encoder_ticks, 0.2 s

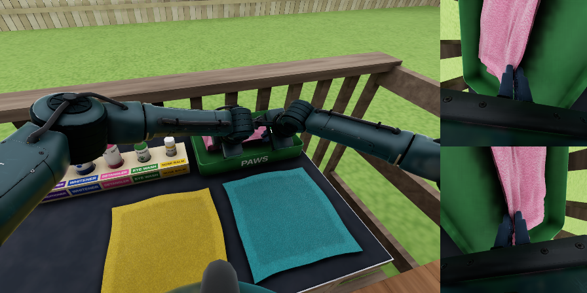R joints 72 33 -84 80 52 -53 -49, 649 -149 39, 59 15 -79, 77 20 61, 6. L joints 86 0 -108 66 55 -70 4, 616 -9 39, 58 15 -80, -77 -21 -60, 4. Torso joints 347. Base. Head 0 42. Camera 113 0 482, 74 0 -67, 0 -100 0
2872,2429,1089,2958,2641,1445,1493,6,3031,2050,820,2797,2675,1250,2089,4,347,0,0,2048,2047,2525

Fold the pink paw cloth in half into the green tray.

2862,2442,1087,2982,2623,1446,1512,4,3029,2049,810,2815,2670,1244,2111,4,348,0,0,2048,2046,2526
